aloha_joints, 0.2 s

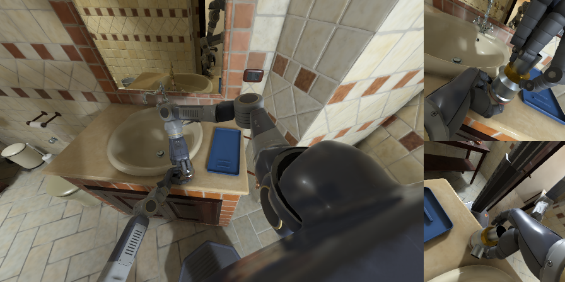R joints 26 82 -100 61 118 -100 -127, 456 -148 123, 0 0 -100, -95 31 0, 56, tips 15 12 124, 23 82 126, 6 82 126, -10 40 66, -21 40 59. L joints 27 17 -72 76 57 -21 26, 458 -137 28, -11 -86 -50, -99 13 0, 32, tips 15 -15 124, 15 -79 125, 6 -45 63, -10 -42 56, -22 -41 51. Torso joints 708. Base. Head -35 48. Camera 100 -44 669, 55 -38 -75, -57 -82 0
[0.476, 0.303, -1.255, 1.331, 0.996, -0.369, 0.457, 0.34, 0.015, -0.015, 0.124, 0.015, -0.079, 0.125, 0.006, -0.045, 0.063, -0.010, -0.042, 0.056, -0.022, -0.041, 0.051, 0.454, 1.438, -1.741, 1.067, 2.053, -1.746, -2.210, 0.58, 0.015, 0.012, 0.124, 0.023, 0.082, 0.126, 0.006, 0.082, 0.126, -0.010, 0.040, 0.066, -0.021, 0.040, 0.059, 0.708, 0.000, 0.000, 0.000, -0.604, 0.840]

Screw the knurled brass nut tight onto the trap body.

[0.477, 0.303, -1.255, 1.331, 0.998, -0.370, 0.456, 0.18, 0.018, -0.048, 0.115, 0.019, -0.048, 0.117, 0.007, -0.045, 0.063, -0.010, -0.043, 0.056, -0.021, -0.041, 0.051, 0.452, 1.439, -1.744, 1.067, 2.050, -1.744, -2.205, 0.58, 0.015, 0.011, 0.124, 0.023, 0.082, 0.126, 0.006, 0.083, 0.126, -0.010, 0.040, 0.066, -0.021, 0.040, 0.060, 0.708, 0.000, 0.000, 0.000, -0.603, 0.840]
